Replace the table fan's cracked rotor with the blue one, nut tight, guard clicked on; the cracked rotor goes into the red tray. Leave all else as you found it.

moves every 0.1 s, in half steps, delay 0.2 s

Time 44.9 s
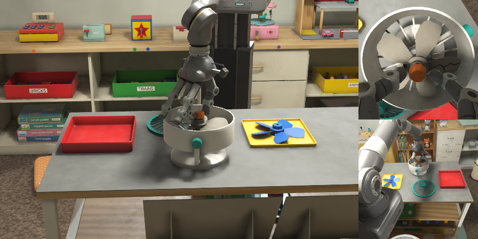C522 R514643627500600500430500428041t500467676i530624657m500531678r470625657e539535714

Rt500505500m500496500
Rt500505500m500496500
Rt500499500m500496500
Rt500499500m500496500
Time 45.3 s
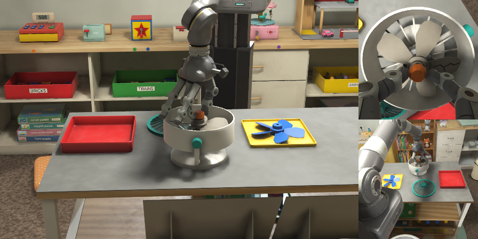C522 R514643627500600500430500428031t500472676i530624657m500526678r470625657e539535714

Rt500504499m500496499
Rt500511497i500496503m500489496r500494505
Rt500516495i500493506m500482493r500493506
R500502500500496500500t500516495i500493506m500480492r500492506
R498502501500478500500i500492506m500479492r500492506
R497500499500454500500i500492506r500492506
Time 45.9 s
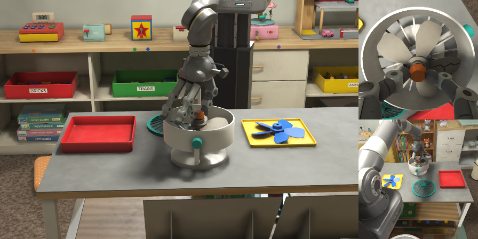C522 R514643627500600500430500428026t500474676i530621660m500523678r470620661e539536714

R497500499500430500500i500492506r500492505
R497500499500412500500i500492505r500492505
R499500498500406500500i500492505r500492505
R500500500498406501500r500492505
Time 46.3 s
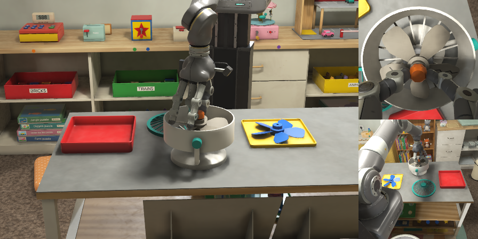C522 R514643627500600500450500413025t500475676i530613667m500523677r470612667e537535715

R498500501498406501500i500494503r500492505
R497500499500406500500r500493503
R497500499500406500500i500496502
R497500499500406500500i500496502r500497501
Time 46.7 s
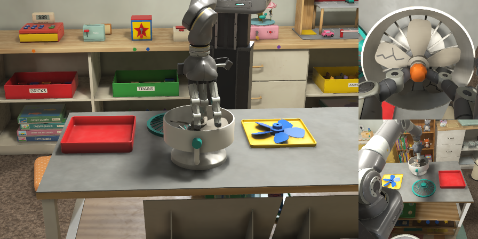C522 R514643627500600500529500404025t500475676i530603673m500523678r470601674e533534715

R500500500500406500500
R500500500500406500500
R499500498500406500500i500497501r500499501
R497500499500406500500
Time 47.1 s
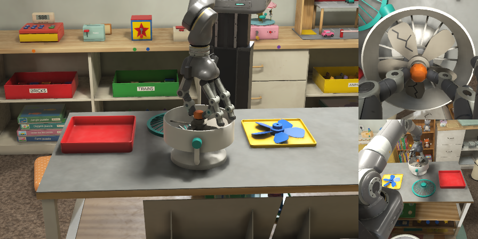C522 R514643627500600500585500448025t500475676i530598675m500523678r470596676e529534716

R498498501500406500500
R498498501500408500500
R499500498500424500500
R500500500500442500500
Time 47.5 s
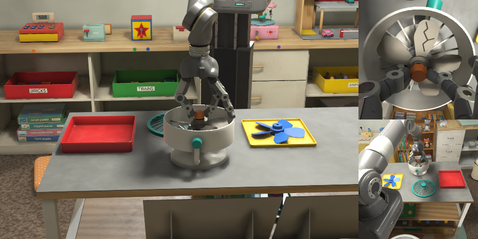C522 R514643627500600500600500509025t500475676i530595676m500523678r470595676e525534717

R500500500500468500500
R500496500
R500492500500500500500
R500490500
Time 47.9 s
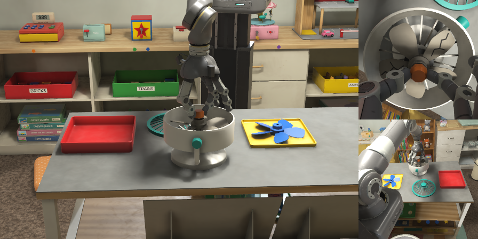C522 R514643627500600500581500558025t500475676i530595676m500523678r470595677e523534717

R501486502
R501480502
R500478500
R500480500
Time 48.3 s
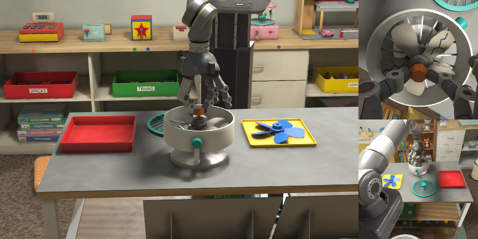C522 R514640627500600500580500559025t500475676i530595676m500523678r470595677e523533718

R500488500
hold
hold
hold
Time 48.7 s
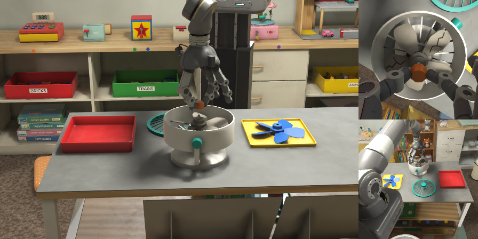C522 R514635627500600500581500559025t500475676i530595676m500523678r470595677e523530718

R504486511
R509472527
R518476550500502500500e505422527
R528492570502504499500
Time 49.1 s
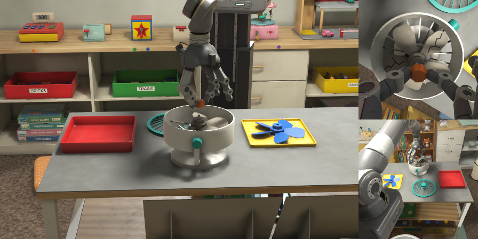C522 R515633629500600500580500559025t500475676i530595676m500523678r470595677e523528719

R534500584502504499500
R537500592500504500500
R537500597500504500500
R538502598502504499500
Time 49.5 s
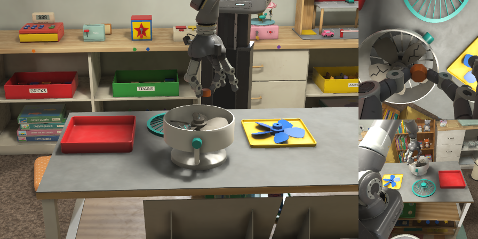C522 R521631645500600500582500557025t500475676i530595676m500523678r470595677e524510726

R537502597502506499500
R537502597503506501500
R538502598503504501500
R539504596502506499500
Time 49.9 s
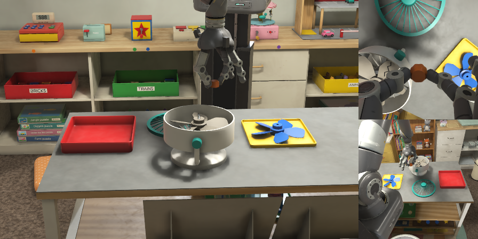C522 R528631664500600499584501554025t500475676i530595676m500523678r470595677e526495736

R539508596502506499500
R536514595502504499500e527464533
R536528591502504499500
R534544584502506499500
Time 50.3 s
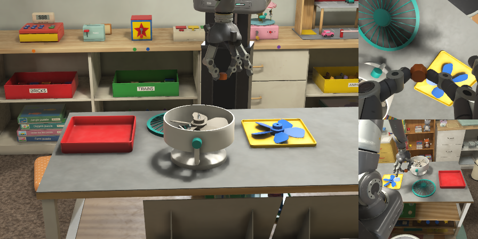C522 R538632688500600499586501550025t500475676i530595676m500523678r470595677e531484745

R525566564502506499500
R514586538502504499500
R508600516502504499500
R502604503500504500500
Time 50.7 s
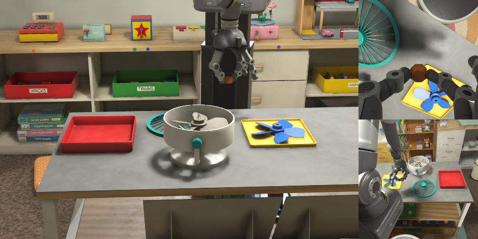C522 R544643704500600499588500547025t500475676i530595676m500523678r470595677e537483745

R500600500500504500500
R500594500
R500576500
R500554500
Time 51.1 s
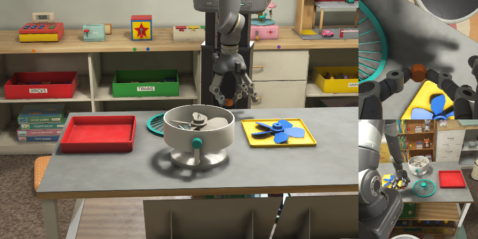C522 R545663705500600500590500544025t500475676i530595676m500523678r470595677e540499730

R500534500
R500526500
R500516500
hold
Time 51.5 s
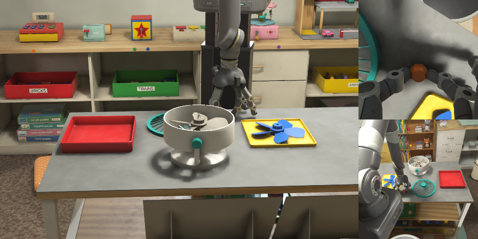C522 R545676705500600500590500544025t500475676i530595676m500523678r470595677e542510723

hold
Rt500512496m500480492
Rt500505498m500491497
Rt500499500m500501500
Rt500498500m500502500
Rt500497500m500502500
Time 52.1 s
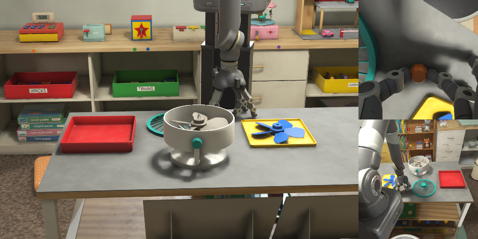C522 R545677705500600500590500544025t500475675i530595676m500524678r470595677e542512722

Rt500496500m500503500
Rt500490500i500511494m500508500r500511494
Rt500490500i500517491m500507500r500517491
Rt500494500i500517490r500520487
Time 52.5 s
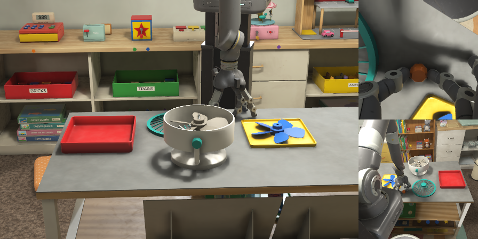C522 R545677705500600500590500544030t500473676i530595676m500526678r470595677e542512722

Ri500516489r500515490
Ri500513490r500511491
R500488500i500510492r500508493
R500466500r500505496
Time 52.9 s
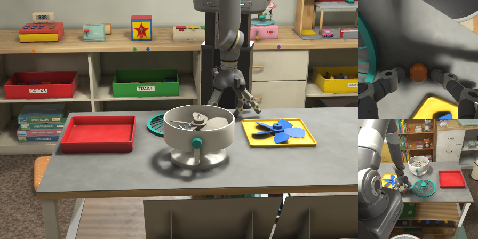C522 R545677705500600500590500544046t500464676i530614665m500533678r470616664e542512722

R500438500500504500500r500505496
R501418502500508500500r500505496
R500406500502510499500i500501499r500504496e490412562
R498400501502512499500r500502498e487414568
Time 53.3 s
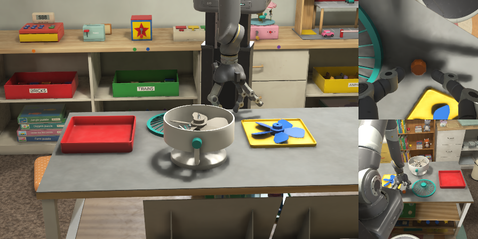C522 R545670705500600500590500543046t500464676i530623658m500534678r470621660e541505726

R497400495502516499500r500503497
R493404485502518499500
R487418463502516499500
R476438437502518499500
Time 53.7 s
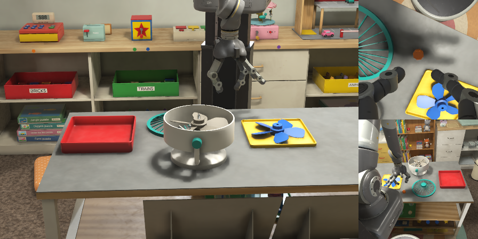C522 R545650705501600500593499536046t500464676i530624657m500534678r470622659e539487740

R467464417502518496500
R462486406501518497500
R460498403502520499500
R463500403502520499500
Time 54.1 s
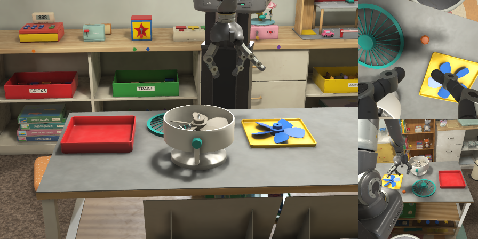C522 R540633693502600500598498521046t500464676i530624657m500534678r470622659e534482746

R464500405499518498500
R462498406497518499500
R461498404497518499500e496546465
R461500404499518498500e496552463
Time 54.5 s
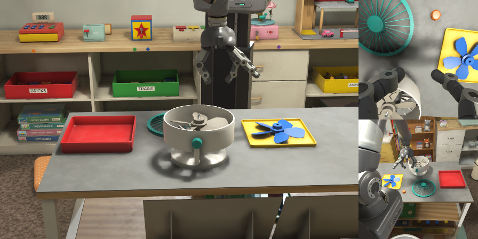C522 R532632671504600501600496507046t500464676i530624657m500534678r470622659e530491738

R464500405499516498500
R461498404497516499500
R463498408497514499500
R465500411498512501500
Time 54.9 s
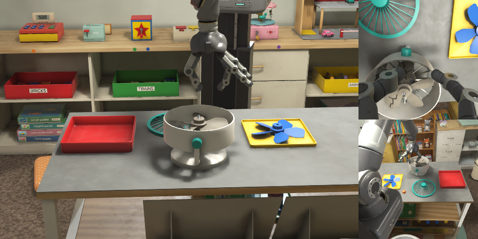C522 R523631650505600501600495493046t500464676i530624657m500534678r470622659e528504728

R470500427498508501500
R481500449497506499500
R488500472
hold
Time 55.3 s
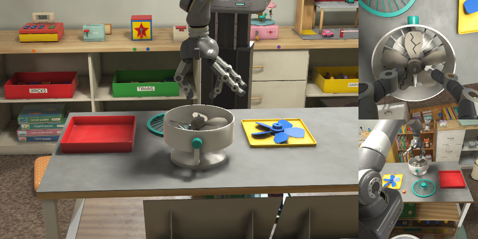C522 R516631631505600500599495484046t500464676i530624657m500534678r470622659e527522720

hold
R501520497
R501538497
R501554497
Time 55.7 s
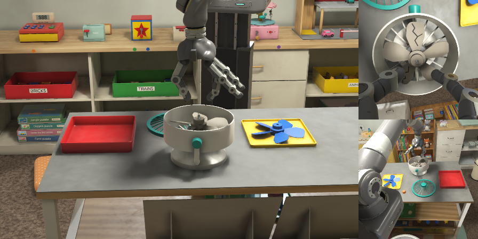C522 R514630628506600499598494482046t500464676i530624657m500534678r470622659e526526719

R499558498
R500554500
R500540500
R500528500
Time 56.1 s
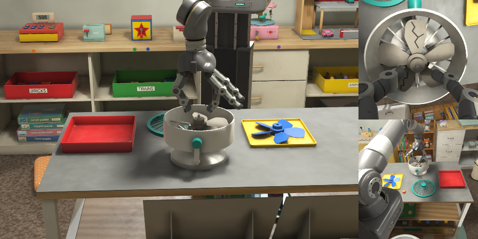C522 R514641627506600499598494482046t500464676i530624657m500534678r470622659e526533717

R498522501
R500512500
R500504500
R500504500
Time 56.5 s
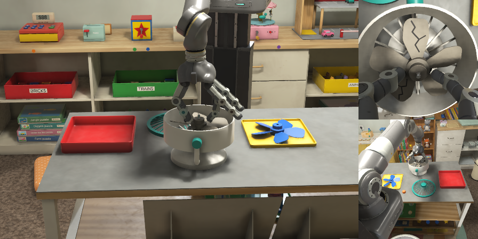C522 R514647627505600499598494482046t500464676i530624657m500534678r470622659e526538716

hold
hold
Rt500504500m500495500r500502498
hold
Rt500504500m500495500
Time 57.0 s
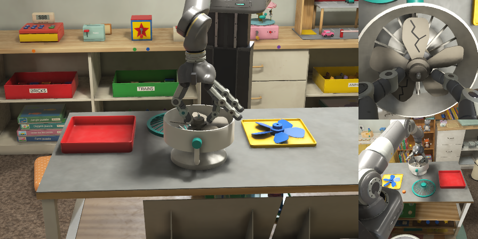C522 R514648627505600499598495482046t500464675i530624657m500534678r470622659e526538716

Rt500504500m500495500r500503497
Rt500504500m500495500
Rt500504500m500495500
Rt500504501m500495500
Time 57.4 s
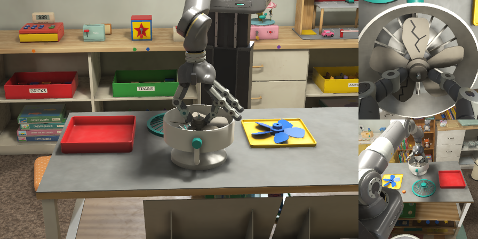C522 R514648627505600499598495482035t500469675i530624657m500527678r470621660e526538716

Rt500500501m500501500
Rt500504499i500498502m500491497r500503497
Rt500511496i500494505m500481493r500499501
Rt500516494i500493506m500473489r500495504
Ri500492506r500493505
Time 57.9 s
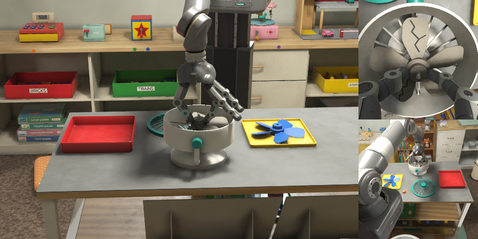C522 R514648627505600499598495482030t500472676i530623658m500525678r470620661e526538716

R500496500t500516495i500492506m500472489r500492506
R500480500t500511496i500492506m500478492r500492505
R500468500t500506499i500492505m500486496r500492505
R500464500i500492505r500493504
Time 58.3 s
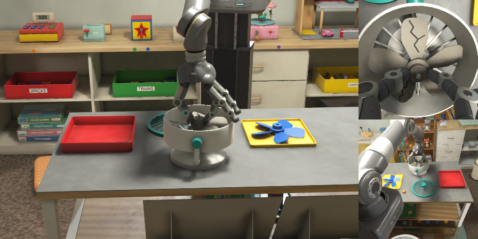C522 R514647627505600499598494482028t500473675i530614665m500524678r470612667e526538716

R498466501i500492505r500492504
R500466500t500507498i500492505m500487496r500493504
R493462504500502500500i500492504r500494503
R480450510500504500500i500494503r500495502
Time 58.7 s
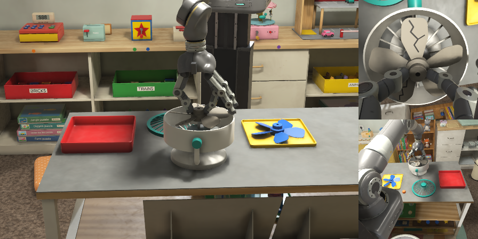C522 R514639627505600499598494482029t500472676i530604672m500524678r470602673e526532717

R457452519500508500500
R429470533502512499500i500496501r500497501
R409488543502516499500
R401498545500518500500
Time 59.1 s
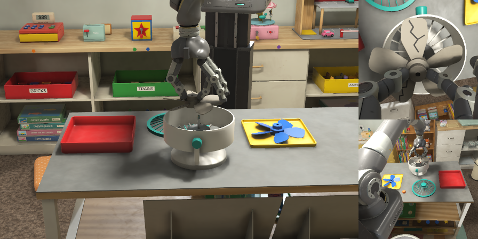C522 R507629630505600498597495478029t500472676i530597675m500524678r470596676e524524720

R403500544500520500500
R405500543500522500500
R404502546503522501500
R402504547501520502500
